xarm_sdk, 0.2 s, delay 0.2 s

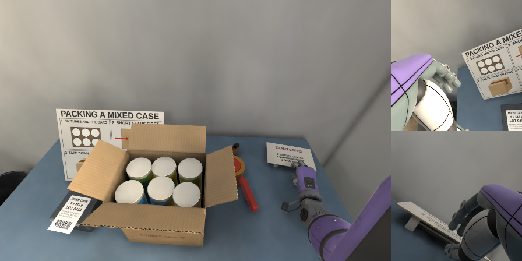R 371 -603 36, 59 -47 -65, 51 -41 76, 21, tips 15 29 124, 24 65 126, 6 64 125, -10 40 66. L 507 278 482, 0 0 -100, -99 13 0, 72, tips 15 -3 125, 24 -91 126, 6 -90 125, -10 -40 66. Base. Head -25 42. Camera 129 -35 675, 68 -31 -67, -42 -91 0
right.set_servo_cartesian([371.0, -603.5, 36.1, 130.8, 0.0, 51.3])
right.set_gripper_position(182)
right.move_thumb(15.1, 28.8, 124.0)
right.move_index(23.8, 64.5, 125.5)
right.move_middle(6.0, 64.2, 125.5)
right.move_ring(-9.8, 40.3, 66.0)
left.set_servo_cartesian([506.7, 278.4, 482.4, -180.0, 0.1, -97.4])
left.set_gripper_position(640)
left.move_thumb(15.0, -3.1, 124.5)
left.move_index(24.1, -90.5, 125.6)
left.move_middle(6.2, -90.1, 125.4)
left.move_ring(-9.8, -40.4, 65.9)
base.move(0.0, 0.0, 0.0)
head.move(-24.9, 41.9)

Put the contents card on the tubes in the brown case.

right.set_servo_cartesian([397.5, -617.6, 29.7, 130.8, 0.0, 51.3])
right.set_gripper_position(183)
right.move_thumb(15.2, 28.8, 124.0)
right.move_index(23.8, 64.8, 125.2)
right.move_middle(6.0, 64.3, 125.5)
right.move_ring(-9.8, 40.3, 65.9)
left.set_servo_cartesian([507.0, 278.3, 482.3, -180.0, 0.1, -97.4])
left.set_gripper_position(637)
left.move_thumb(15.3, -3.0, 124.3)
left.move_index(24.1, -90.7, 125.6)
left.move_middle(6.2, -90.3, 125.4)
left.move_ring(-9.8, -40.4, 66.0)
base.move(0.1, 0.3, 0.0)
